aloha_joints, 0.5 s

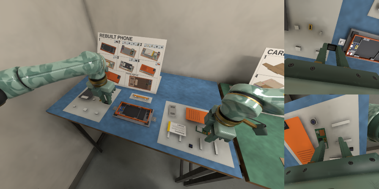R joints 122 53 -126 130 -115 80 -28, 387 -232 37, 0 0 -100, -98 20 0, 38. L joints 90 49 -83 107 120 -112 -96, 489 233 54, 0 0 -100, -17 -99 0, 25. Torso joints 269. Base. Head 8 46. Camera 175 11 453, 69 9 -72, 13 -99 0
[1.575, 0.855, -1.445, 1.863, 2.094, -1.953, -1.676, 0.22, 2.127, 0.929, -2.198, 2.272, -2.007, 1.405, -0.487, 0.35, 0.269, 0.000, 0.000, 0.000, 0.132, 0.801]

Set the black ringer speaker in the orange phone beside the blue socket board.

[1.580, 0.627, -1.473, 1.739, 2.067, -1.945, -1.584, 0.20, 2.127, 0.929, -2.198, 2.273, -2.007, 1.405, -0.486, 0.35, 0.269, 0.000, 0.000, 0.000, 0.132, 0.801]
